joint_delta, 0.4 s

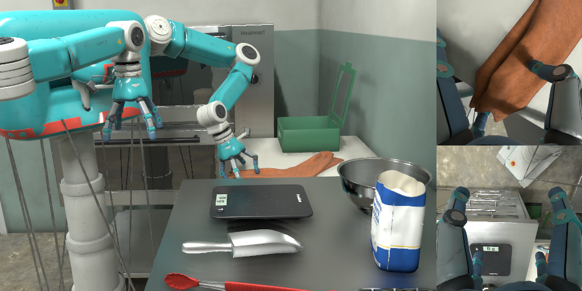R joints 82 18 -67 112 85 -98 18, 290 15 221, 0 0 -100, 0 100 0, 126, tips 0 -73 123, 72 0 123, 0 72 123, -72 0 123. L joints 32 70 -77 129 -157 79 120, 309 371 3, 32 27 -91, 70 58 42, 70, tips 0 42 123, 97 0 108, 0 -41 123, -97 0 108. Torso joints 563. Base. Camera 1098 -490 460, -69 66 -29, 70 71 -4

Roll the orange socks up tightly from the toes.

Rt500500500i500500500m500500500 L500502502519501516506486t500492500i500500500m500508500r500500499 B500500500
